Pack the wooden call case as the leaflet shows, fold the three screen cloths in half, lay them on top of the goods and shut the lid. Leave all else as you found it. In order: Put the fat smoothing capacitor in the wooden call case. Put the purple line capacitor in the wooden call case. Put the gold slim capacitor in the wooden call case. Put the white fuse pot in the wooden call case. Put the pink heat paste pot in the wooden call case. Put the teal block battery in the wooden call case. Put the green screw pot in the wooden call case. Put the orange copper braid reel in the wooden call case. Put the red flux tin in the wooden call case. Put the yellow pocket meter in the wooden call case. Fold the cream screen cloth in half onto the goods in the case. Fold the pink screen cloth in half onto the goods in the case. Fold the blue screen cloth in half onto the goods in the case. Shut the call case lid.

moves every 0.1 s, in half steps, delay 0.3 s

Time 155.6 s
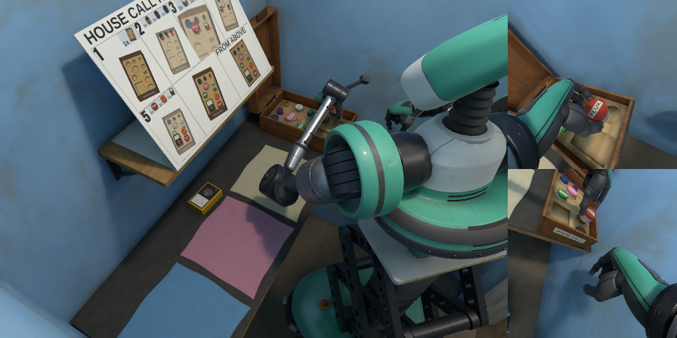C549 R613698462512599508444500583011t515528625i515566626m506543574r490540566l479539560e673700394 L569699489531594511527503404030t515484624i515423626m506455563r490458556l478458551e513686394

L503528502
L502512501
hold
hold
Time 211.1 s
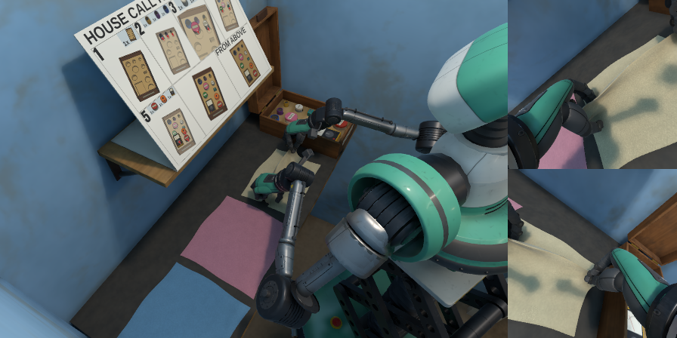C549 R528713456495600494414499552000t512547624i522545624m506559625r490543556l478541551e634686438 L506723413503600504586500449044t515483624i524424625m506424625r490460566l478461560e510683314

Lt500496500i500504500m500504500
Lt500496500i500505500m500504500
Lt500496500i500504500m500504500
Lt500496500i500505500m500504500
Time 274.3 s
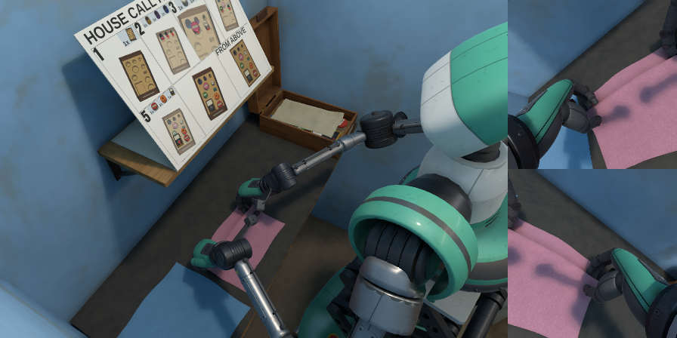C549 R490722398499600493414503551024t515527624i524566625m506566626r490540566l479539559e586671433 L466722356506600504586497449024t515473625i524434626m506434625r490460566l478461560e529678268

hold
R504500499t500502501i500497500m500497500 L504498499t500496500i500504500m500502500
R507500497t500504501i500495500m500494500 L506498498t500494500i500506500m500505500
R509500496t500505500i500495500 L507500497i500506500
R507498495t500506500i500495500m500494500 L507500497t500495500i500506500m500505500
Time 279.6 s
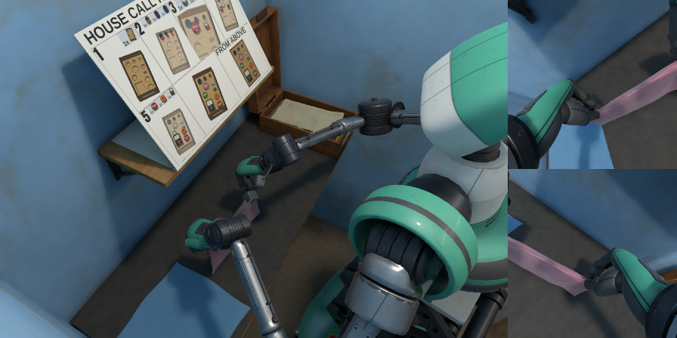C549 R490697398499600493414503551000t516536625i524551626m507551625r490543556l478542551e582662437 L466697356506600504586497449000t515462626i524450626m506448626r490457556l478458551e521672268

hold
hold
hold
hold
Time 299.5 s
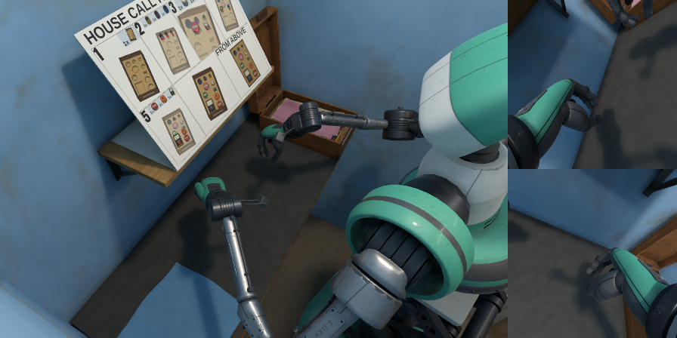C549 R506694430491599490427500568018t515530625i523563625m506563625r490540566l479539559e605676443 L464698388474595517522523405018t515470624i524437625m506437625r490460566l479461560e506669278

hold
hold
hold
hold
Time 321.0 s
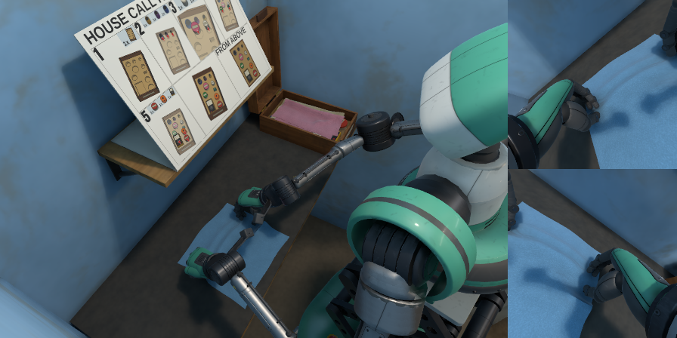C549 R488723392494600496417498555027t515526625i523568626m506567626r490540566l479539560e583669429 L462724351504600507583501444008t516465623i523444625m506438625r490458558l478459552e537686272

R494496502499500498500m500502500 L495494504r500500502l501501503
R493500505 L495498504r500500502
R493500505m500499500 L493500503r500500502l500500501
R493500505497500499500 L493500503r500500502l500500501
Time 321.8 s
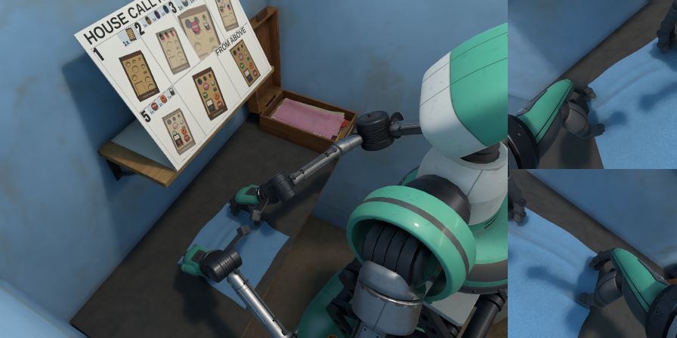C549 R487722392496600495417499555058t514510625i523583626m506584625r490540566l479539560e582668429 L460722352504600507583500444058t515490625i524417626m506417625r490459565l479461559e535685272

hold
hold
R502500499 L503504501
R504504500 L503510501
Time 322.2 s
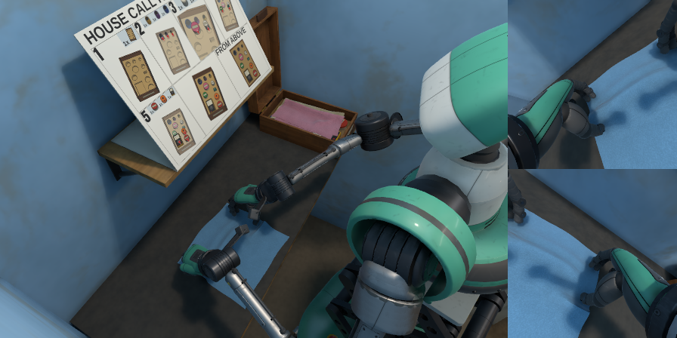C549 R486722393496600494417500555058t514510625i523583626m506583625r490540566l479539560e581668429 L459722352504600507583500444058t515490625i524417626m506417625r490459566l479461560e534685273

R504508500 L503512501
R504510500 L500510500
R506508498503500501500 L500508500
R506506498 L500506500
R504506498 L502506499
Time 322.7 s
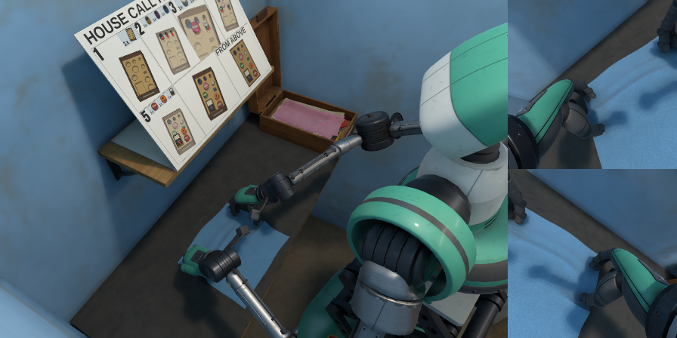C549 R487722393496600494417500555058t514510625i523583626m506583625r490540566l479539560e582668429 L460723352504600506583500444058t515490625i524417626m506417625r490459566l479461560e535686273

hold
R501506502 L500508500
L500508500m501499501
hold
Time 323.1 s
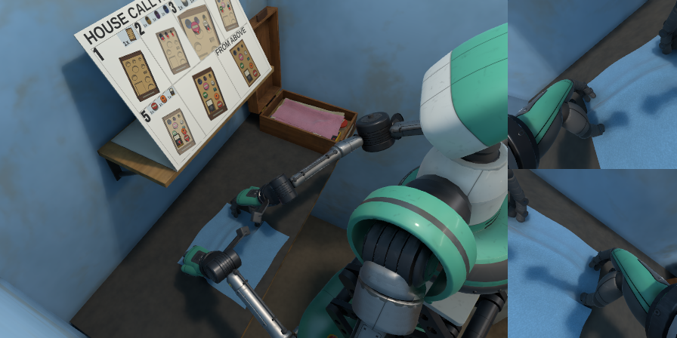C549 R487724392495600495417499555058t514510625i523583626m506584625r490540566l479539560e582669429 L460724352503600507583501444058t515490625i524417626m506417625r490459566l479461560e535686273

hold
R501510502499500498500t500505500i500495500m500495501 L502512499497500499500t500495500i500505500m500505501
R501514502t500511500i500489500m500489501 L503514501t500489500i500511500m500511501
Rt500512500i500488500m500488500 Lt500488500i500512500m500512500
R500514500497500497500t500511500i500488500m499500500 Lt500489500i500512500m500500499
Rt500507500i500494500 Lt500489499i500506499m500499499
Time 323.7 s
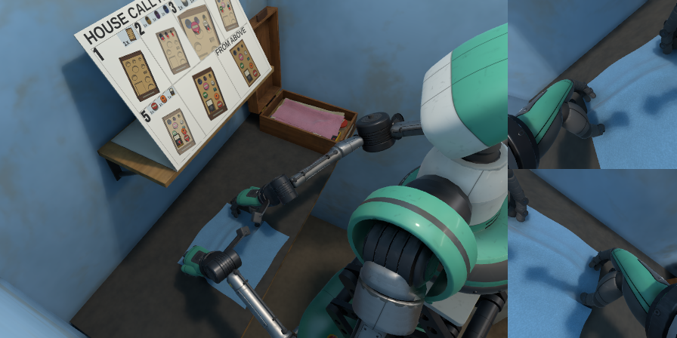C549 R487724392495600495417498555058t515510625i523582626m507584625r490540566l479539560e582669429 L460724352503600506583501445058t515490625i524418626m507418625r490459566l479461560e535686273

Rt501505499i500497499m499495499r500500499l500500499 Lt501495499m500504499
Rt502516497i499494498m500487499r500500497l500500498 Lt502485497i499506498m500512498r500500498l500499498
Rt503526493i499489496m500482497l500500497 Lt503476494i499510497m500518497r500500497l501500497
Rt503527492i499489496m500481496r500500497 L500514500t503472492i499511497m499517496l501500497
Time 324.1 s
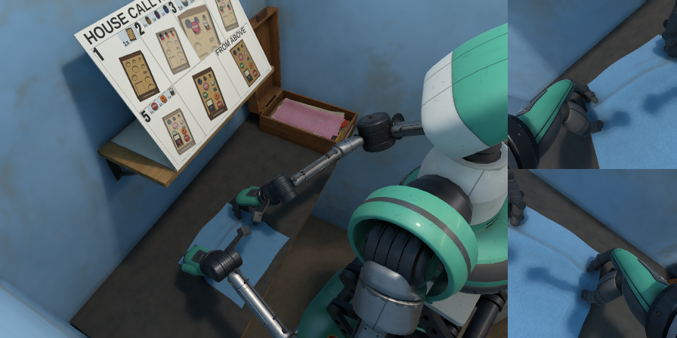C549 R487724392495600494416499555043t514517625i524568626m506584625r490540566l479539560e582669429 L460724352503600506583501445041t514482625i524432626m506418625r490459566l479461560e535686273

Rt502518494i499490497m499481496r500500497l501501497 Lt503471492i499509498m499511498r500500497l501499497
Ri499493499m499486498r500500497 Lt503478493i499507499m500507499r500500497l501499497
Rt500507498i499493499r500500497l501501498 L498506501500498500500i499506499m500506500
Rt500507498i499492499m500492500r500500497l500500498 Lt501492498r500500497l500500498
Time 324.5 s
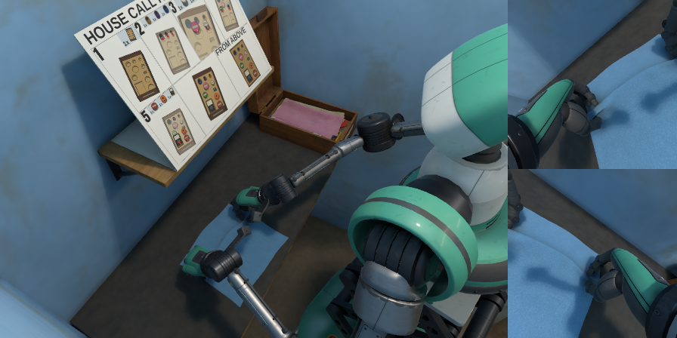C549 R487724393495600495416499555010t517540619i523557622m507574623r490540563l479539557e582670429 L460725352504600505583499444019t515472623i523441622m506433622r490459563l479461557e535686273

Rt500503499i500493499m500494500l500500498 Lt500497500i500504500m500501501l500500498
Rt499500501i500495500m500496501r500501497l500500498 Lt500501502i500502501m500499502r500499497l500500498
R504510498t499497502i500496500m500497501l500501498 Lt499503502l500499498
Rt499496502i500498500m500498501 Lt499504502i500501501m500498502r500499498
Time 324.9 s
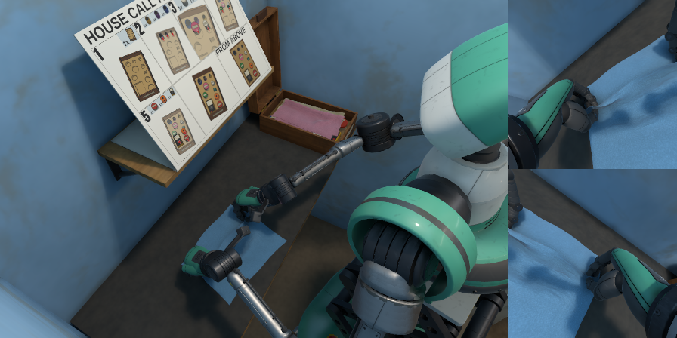C549 R487724393495600494416499555004t517542620i522556623m506565622r491540560l479540554e582670429 L460725353503600506583500445001t516458619i522445623m506440621r490459560l479460554e535686274

Rt499496502r499502499 Li501500501r500499499
Rt499496501m500499501r499502501l500500501 Lt500504502r500499501l500500501
Rt499496501i500501500r499501502l500499502 Lt500504502i501499501m500497502r500500503l500501502
Ri500501501r500499503l500499503 Lr500501503l501501503
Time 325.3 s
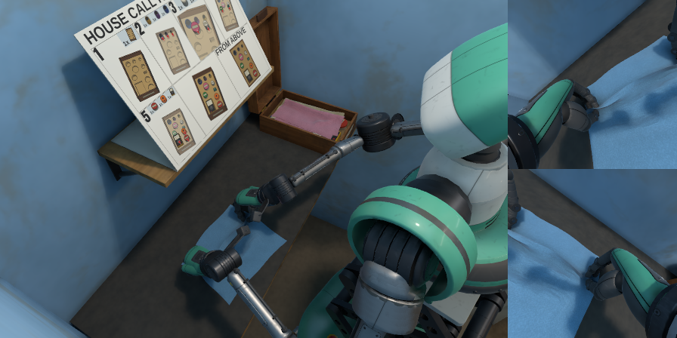C549 R487724393495600494417499555006t516538622i523554624m506565623r491541557l479541552e582669429 L460725353503600506584501445003t516461622i522446624m506440623r490459557l478459552e535686274

Rt500496501m500500501r500499503 Lr500501503l501501503
Rr500499503l501499503 Lr500501503l501500503
Rr500500503
R502508499i500501500 L502506499r500500502l500500502
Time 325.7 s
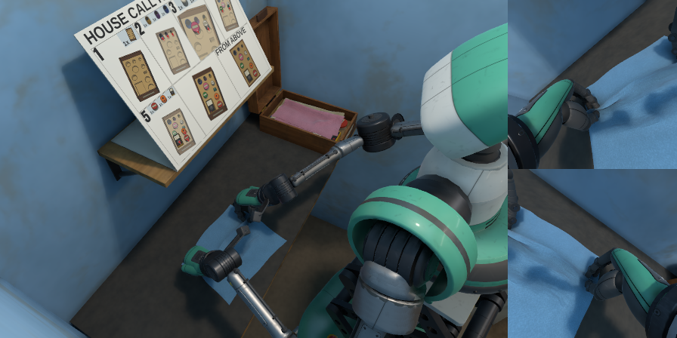C549 R487724393495600494417499555009t515536623i523554624m506565624r490542559l478540554e582669429 L459725353503600506584501445003t516462623i523447624m506440623r490458559l478460554e535686274

R501504497500500496500t500497501r500500502l500500501 L500500500
R501502497m500500501l500500501 Lt499504501r500500501
Rt500497501 L500500500r500500501
Ll500500501
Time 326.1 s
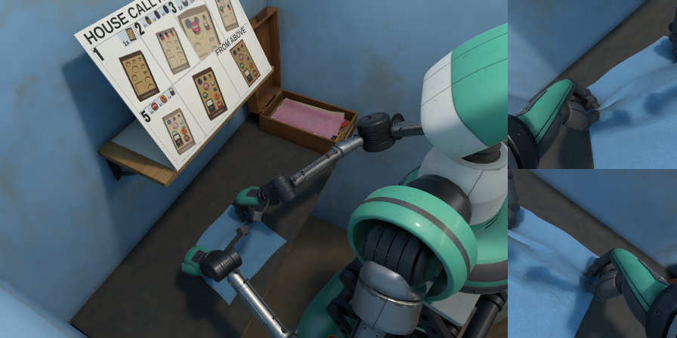C549 R487724393495600494417499555010t516534623i523554625m506565624r490541562l479539557e582669429 L460725353503600506584501445004t516462623i523446625m506440624r490459562l479460557e535686274

L500500500
Rr500500501l500500501
Lr500500501
hold
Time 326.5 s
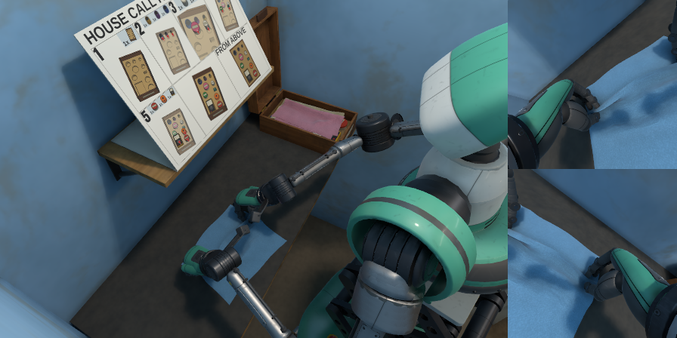C549 R487724393496600495417500555013t516532624i523555625m506566624r490541564l479539558e582669429 L460724353504600505584500445007t515465624i524446625m506439624r491459564l479460557e534686274

hold
R501502497t500501500m500499501 L498498501t500499500i500501500m500500501
R501500497498502501500t500506498i500497499m500496499r500500499l501500499 L499494503501502502500t501494499i499503500m500502500r500500499
Rt501512496i499494498m500493498r500500497l501501497 Lt501488496i499506498m500505498r499500497l500500498
Rt501515495i499493497m500492497 L500498500t502485495i498508497m500507497
Ri499495498r500500497 Lm500506498r500500497l501499498
Rr500500497l500500498 Lt501488496r500500497l501499498
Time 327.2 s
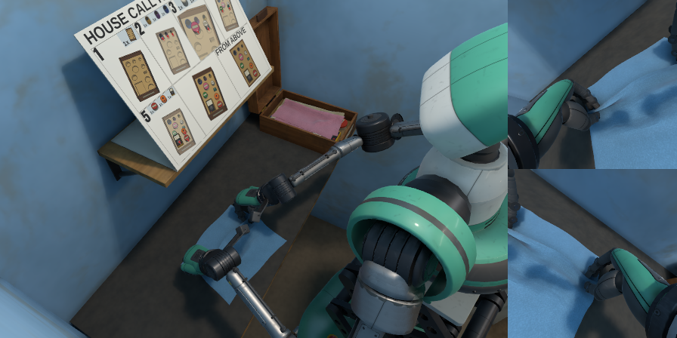C549 R487724392496600494417500556008t516535623i523553624m506564624r490541564l479539558e582669429 L459724353503600506583501445004t515463623i523447625m506440624r490459564l479460558e534686274

Ri499494498l500500498 Li499508497l501499498
Rt501510497i499493498m500498500r500501497l500501498 Li499509497r500499497l500500498
Rl500501498 Lt501487496m500504499l500500498
Ri498492498m500497500r500501497l500501498 Lr500499497l500500498
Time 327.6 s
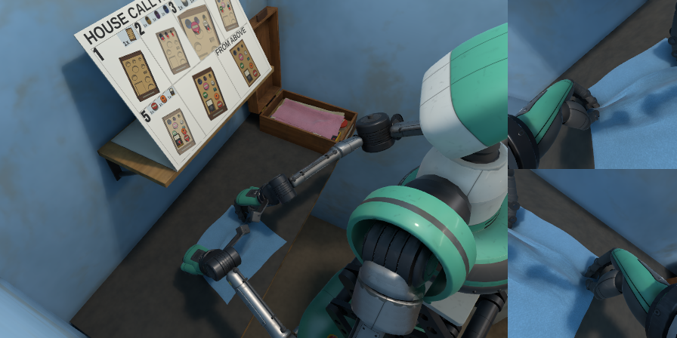C549 R487724392496600494417500556001t516539622i523553624m506558622r490541560l479540555e582669429 L459724353503600506583501444000t516461623i523447625m506444623r490459560l479459555e534686274

Rt501511496l500501498 Lt501486495i497509497l500499498
Rt501512496i498491497m499497499r500501498 Li497510497m500505498r500499498l500499498
Rm499497499
Lt501485494i498511496m499505498
Rt501513495m500496499 Lm499505498
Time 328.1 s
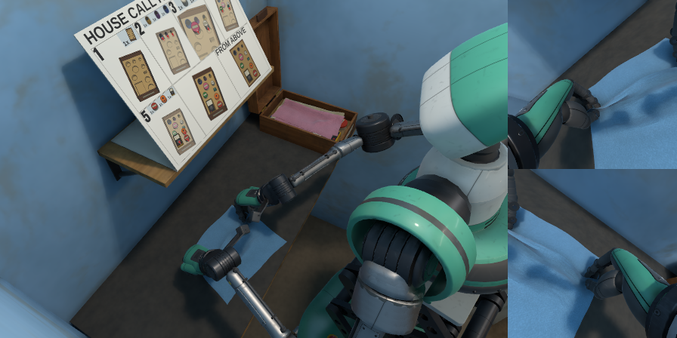C549 R487724392496600494417500556000t516539623i524552625m506557623r490542557l478541552e582669429 L459724353503600506583501444000t516461623i524447626m506444624r490458557l478459553e534686274

Li497510496r499499500
Ri497491497
hold
R502496499 L502496499
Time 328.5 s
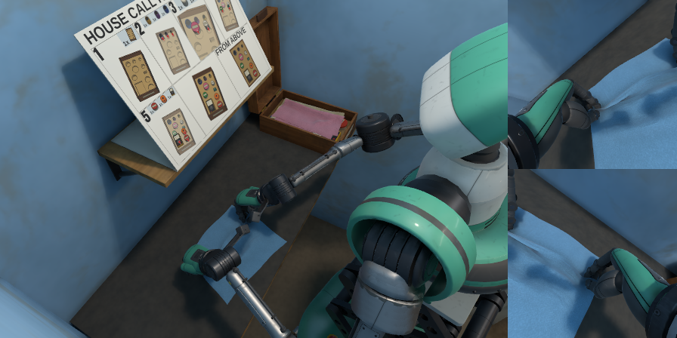C549 R487724392496600494417500556000t516539623i524552625m506556623r490543556l478542551e582669429 L459724353503600506583501444000t516461624i525448626m506445624r490458556l478458551e534686274

R504492498t501514495i498490496 L502492499
R507488495 L503486497499502498500
R509484494499502498500 L503482497
R511484491499504498500 L504482494500504500500
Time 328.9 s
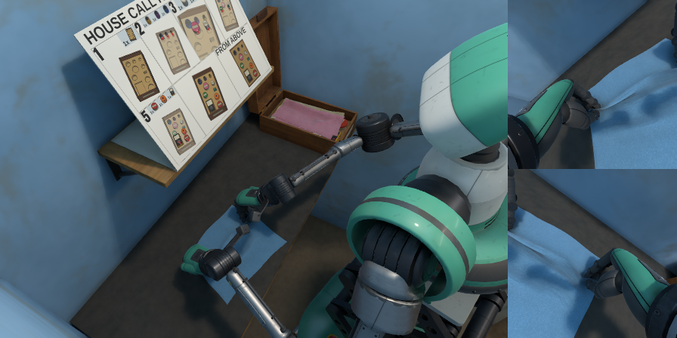C549 R487723392496600494417500556000t515539623i524551626m506556623r490543556l478542551e582669429 L459723353503600506583501444000t515461624i524448626m506445624r490457556l478458551e534686274

R514484488499506498500e499494503 L506484493500506500500
R519486484497506499500e499496503 L509486490499506498500
R522486480499506498500 L511488489499506498500
R525492477499508498500 L513492488499508498500
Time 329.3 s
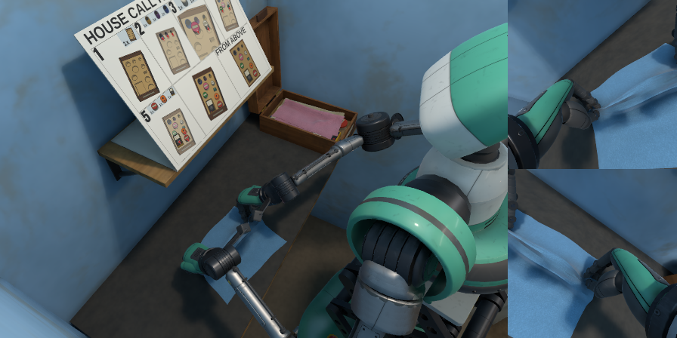C549 R489721391497600494418501557000t515540623i525551626m506556623r490543556l478542551e582669429 L460720352504600506582500443000t515461624i524448626m506445624r490457556l478458551e534685273

R525492477499508498500 L513494488499508498500
R523496478497508499500 L510496487498508496500
R523496478497508499500 L511496489498508496500
R525500477499508498500 L513498488499508498500
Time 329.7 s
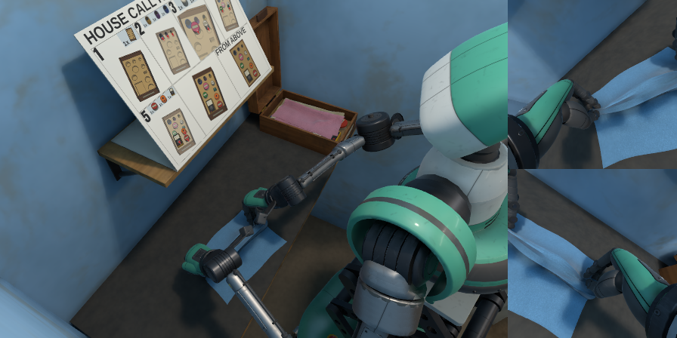C549 R494718386497600493421502562000t515540623i525551626m506556623r490543556l478542551e582669429 L463718350505600505579499439000t515461624i524448626m506445624r490457556l478458551e534683270

R525502477499506498500 L513502488499508498500
R525504477499506498500 L513506488499508498500
R523506478499508498500 L511508489497508499500
R520508479499508498500 L511508491497506499500
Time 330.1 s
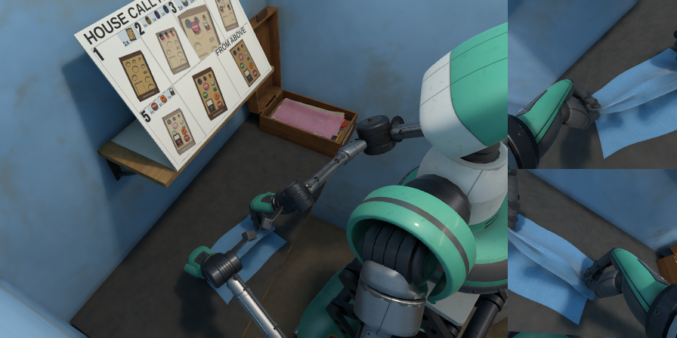C549 R499718382497600492425503566000t515540623i525551626m506556623r490543556l478542551e583671428 L465717348507600504576497435000t515461624i524448626m506445624r490457556l478458551e536682268

R517508482497506499500e500504494 L510508492499506498500
R516510485497504499500 L509508494
R513508488499504498500 L505508496499504498500
R510506492 L505506496
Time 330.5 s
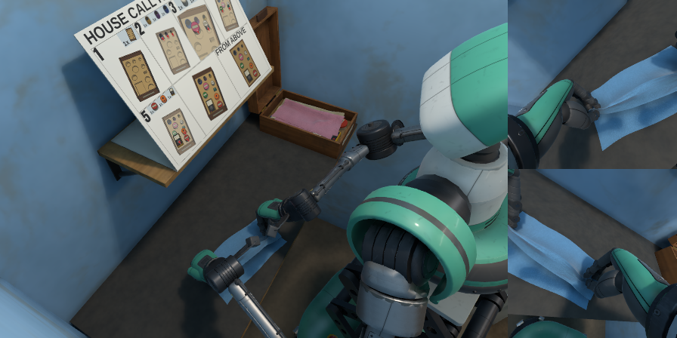C549 R504719377498600491429504570000t515540623i525551626m506556623r490543556l478542551e583673425 L468719345508600502572495431000t515461624i524448626m506445624r490457556l478458551e537681266

R507504495t502513495 L503504497500502500500
Rm500496498
hold
hold
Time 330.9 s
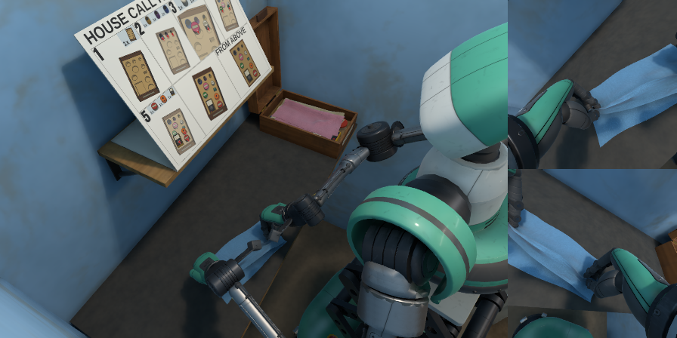C549 R506721375498600491430505571000t515540623i525551626m506556623r490543556l478542551e584674424 L469721344509600502570495429000t515461624i524448626m506445624r490457556l478458551e538680265

L500500500
Rm500496499
Rt502511496i497493497m500497499r499500501 Lt501487495i498508496m500504498
Rt501502499i498501499m500502500r499500503l500500502 Lt500496498i499500499m500498500r500500503l500501501
Rt500492501i500512501m500508502r500498508l501497505 Lt500507500i500488500m501492501r501504506l500501504
Rt500488502i500513500m500509502r500499506l501497507 Lt499511501i500486500m501490501r500502505l501502505
Rt500488502i499512500r500499503 Lt500512502i500488500
Rt500494501r500500502l500500504 Lt500506501i500495500m500496501r500500502
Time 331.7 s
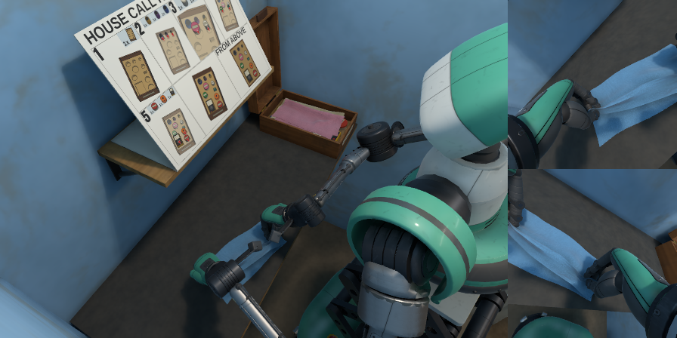C549 R506721375498600491430506571000t515540623i525551626m506556623r490543556l478542551e584674424 L469721344509600502570495429000t516461624i524448626m506445624r490457556l478458551e539680265

R500500500t500498500i499502500r500500502l500500502 Lr500500502l500500502
Rr500500502 Li500501500r500500502
R500498500r500500502 L500498500r500500502l500500502
R500496500r500499501 L500496500r500500502l500500502
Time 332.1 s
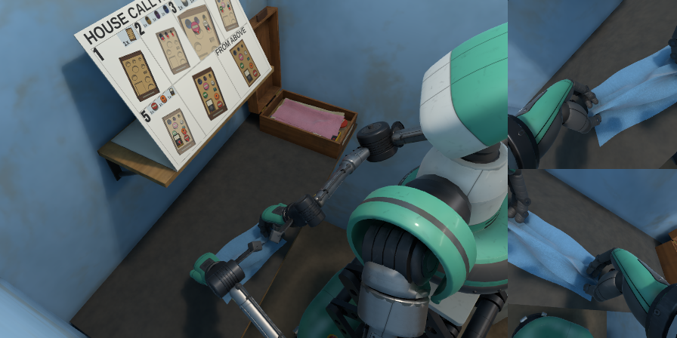C549 R506721375498600491430506571022t515529625i523565625m506565625r490541563l479539558e584675424 L469721344509600502570495429023t515472625i524434626m507435625r490459562l479460556e539680265

R500492500r500499501 L500492500r500500502
R500488500 L500488500l501500501
R498486501 L499486503
R495486504501502502500 L496484506501500502500
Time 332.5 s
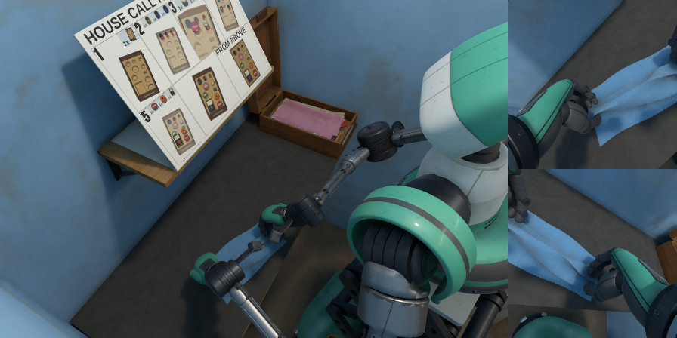C549 R506721375498600491430506571022t515528624i523566626m506565625r490541566l478539560e584674424 L469721344509600502570495429023t515472624i524435626m506434625r490459565l478460558e539680265

R489486511504502505500 L489484511504502505500
R482484520507502508500 L483484518507502508500
R476488527512502508500 L477488524510502509500
R472494533513502510500 L473494528511502511500
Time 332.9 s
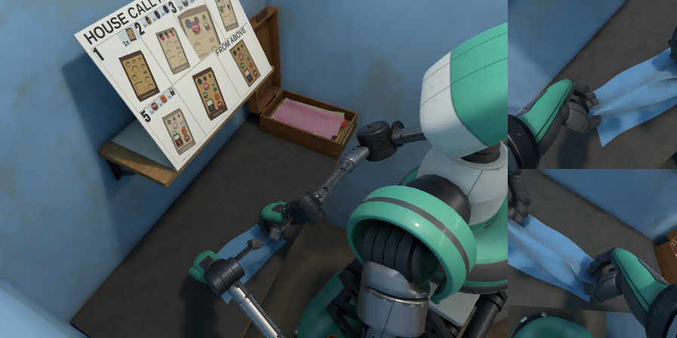C549 R506718375498600491431505572022t515528624i523566626m506565625r490540566l478539560e583674424 L468718345509600502570495429023t515472625i524435626m506434625r490459566l479460559e538680265

R470500532513502510500 L473500528512502513500
R472504531513502510500e493488505 L475502528512502513500
R476506527511502511500e493490503 L477506524511502511500
R480506521508502510500 L482510518510502509500
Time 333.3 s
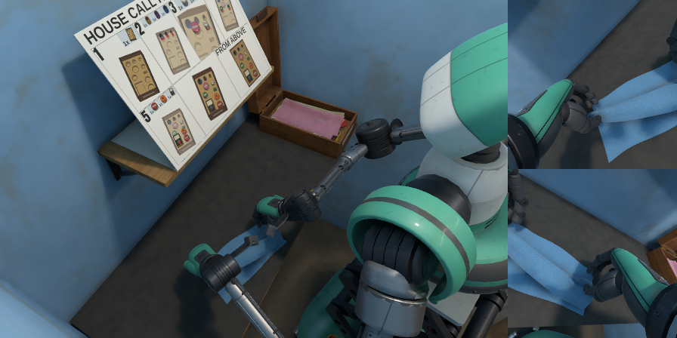C549 R502716380493600497431497573022t515528624i523565626m506565625r490540566l478539560e582672425 L464716349504600507569503428023t515472625i524435626m506434625r490459566l479460559e536681267

R486508514507502506500 L488512513507502506500
R490506508 L491508510
R496504506 L495504504501500502500
R499502503501500502500
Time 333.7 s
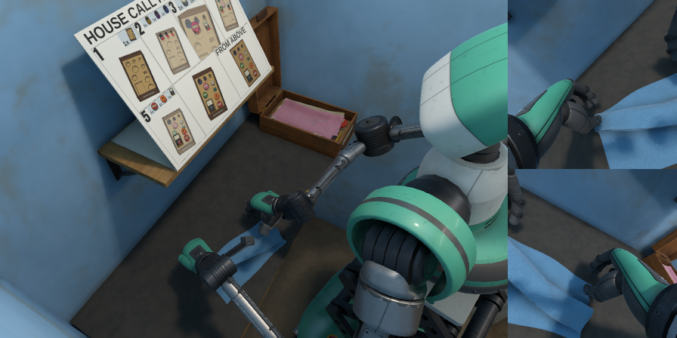C549 R495717387485599506433486573022t515528624i523566626m506565625r490540566l478539560e581670426 L458717355495599516567515427023t515472625i524435626m506434625r490459566l479460559e535683270

L500500500
hold
hold
L502494499
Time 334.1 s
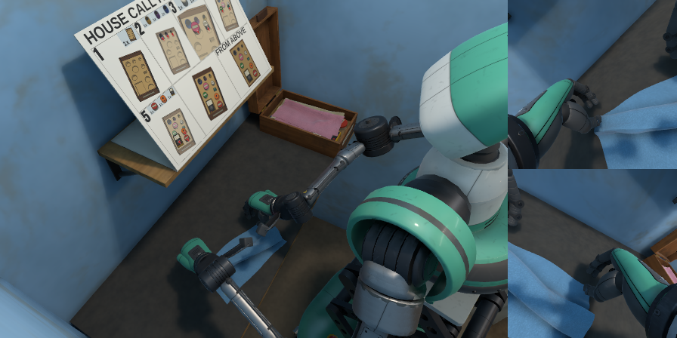C549 R494718388484598508434483573022t515528624i523566626m506565625r490540566l478539560e581670425 L457718356494598517566517427023t515472625i524435626m506434625r490459566l479460559e535684271

L502488499
L503484501
L503484501
L502488506502500499500
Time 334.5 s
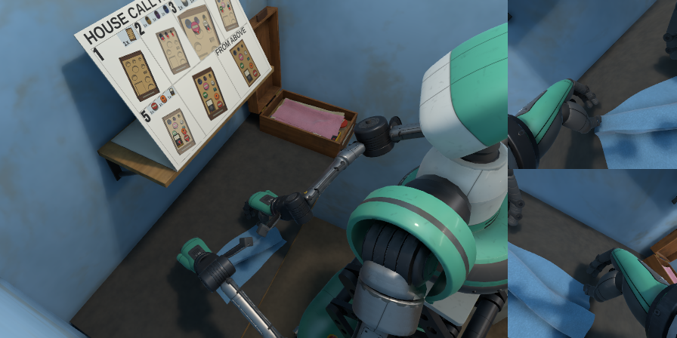C549 R494718388483598508434483573022t515528624i523565626m506565625r490540566l478539560e581670425 L457718356494598517566517427023t515472625i524435626m506434625r490459566l479460559e535684271

L502492510504500498500
L499496518503500497500
L495502524503502497500
L494508522
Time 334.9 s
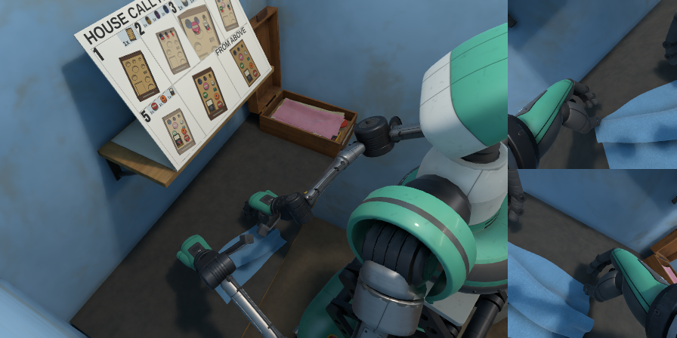C549 R494718388483598508434483573022t515528624i523565626m506565625r490540566l478539560e581670425 L458715357494598518566517427023t515472625i524435626m506434625r490459566l479460559e534683270

L498510516
L501506508
hold
hold
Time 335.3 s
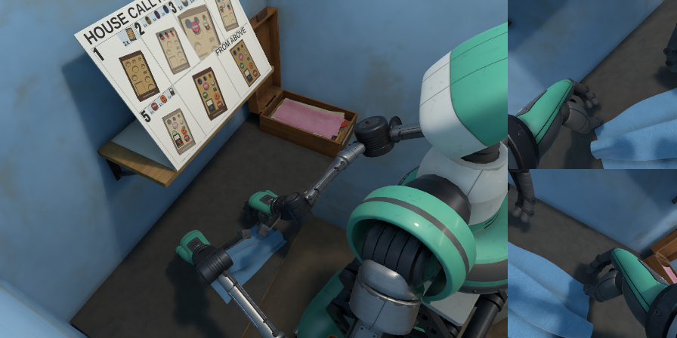C549 R494718388483598508434483573022t515528624i523565626m506565625r490540566l478539560e581670425 L457716361496598519566517427023t515472625i524435626m506434625r490459566l479460559e532684273

L500500500
hold
hold
hold
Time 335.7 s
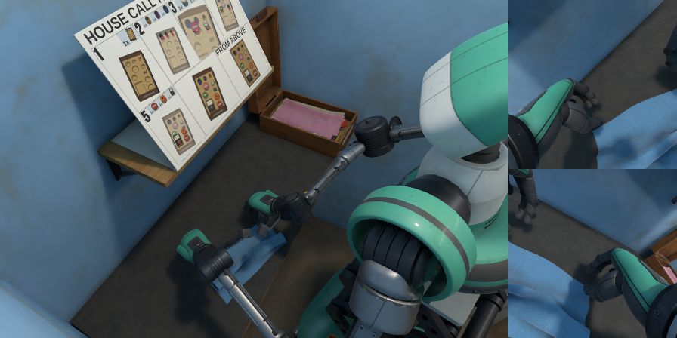C549 R494718388483598508434483573022t515528624i523565626m506565625r490540566l478539560e581670425 L457716362496598520566518427023t515472625i524435626m506434625r490459566l479460559e532685273

hold
hold
hold
R500504500 L500504496
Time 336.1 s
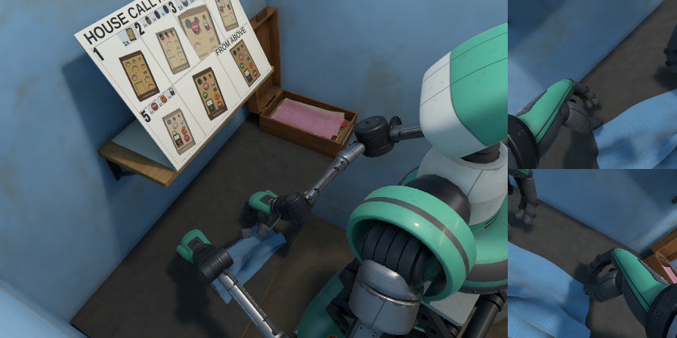C549 R494718388483598508434483573022t515528624i523565626m506565625r490540566l478539560e581670425 L457716362496598520566518427023t515472625i524435626m506434625r490459566l479460559e532685273

R500508500499500498500 L501510491
R500512500 L499514487497500499500
R500512500 L499516487496498502500
R500512500 L500518489
R500512500498500501500 L503518490498500501500
R500512500497500499500 L500516489
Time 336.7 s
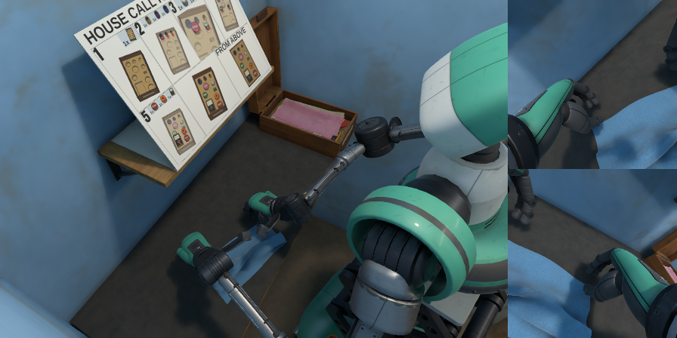C549 R494719388484598507434484573022t515528624i523565626m506565625r490540566l478539560e581671425 L457718361496598519566517427023t515472625i524435626m506434625r490459566l479460559e532685273

R501510502 L500514489496500502500
R500508500 L500512494
R500506500 L501508497
R500506500 L500506500
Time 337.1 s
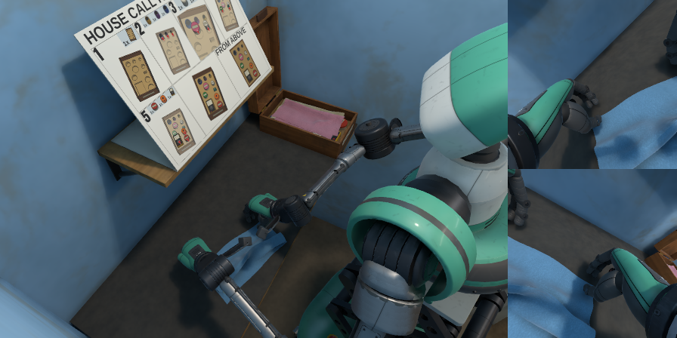C549 R494722388484599506434485573022t515528624i523565626m506565625r490540566l478539560e582672425 L457722358495598517566516427023t515472625i524435626m506434625r490459566l479460559e534685272

hold
hold
R499506503
hold
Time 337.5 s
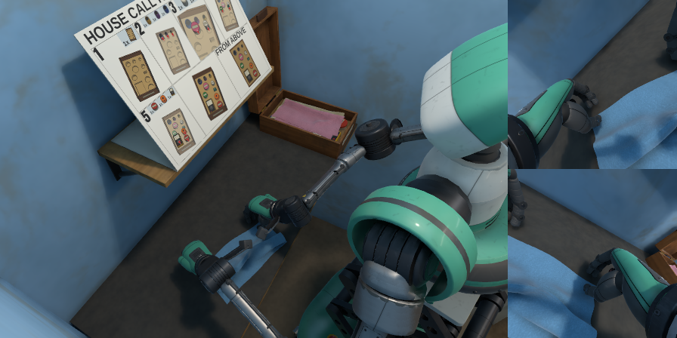C549 R494723388485599506434485573022t515529624i523565626m506565625r490540566l478539560e582672424 L457724357494599516566516427022t515471624i524435626m506434625r490459566l479460559e534685272

Rt501499500
hold
Rt501498501 Lt499501500
hold
R497506503 L496504502
R496508506 L493504505
R491508510 L490504508
R488508513 L487504512
R485508517 L484504513t500497500
R484510519t502504499 L483506516t500496500
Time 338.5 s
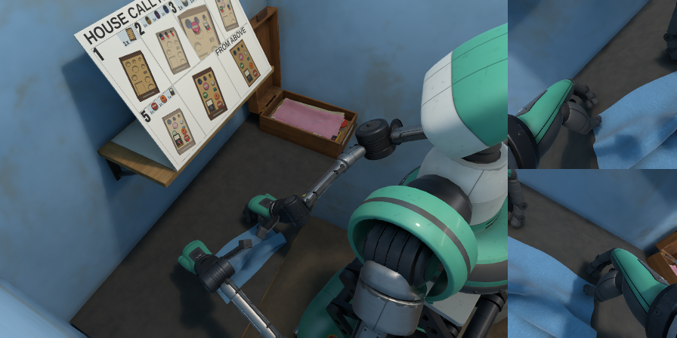C549 R494723388485599506433485573023t515528625i523565626m506565625r490540566l478539560e582672424 L457724357494599516566516427023t515472624i524435626m506434625r490459566l479460559e534685272

R484510519t503507499 L483506516t500495500
R483510522t503512498 L483506516t500493499
R482510520t503515498e494492502 L484506515t500492499
R486510519t503516497 L486506514t500492498
